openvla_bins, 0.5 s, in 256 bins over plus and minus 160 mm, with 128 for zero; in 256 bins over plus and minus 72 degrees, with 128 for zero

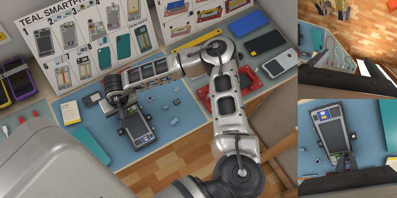R -92 48 1004, 0 39 92, -88 44 -19, 12. L -371 225 660, 0 39 92, -84 50 -21, 110. Base. Camera 981, 0 -39 -92

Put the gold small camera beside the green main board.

128 129 131 128 128 127 21 128 128 128 128 128 128 255 128 128 128
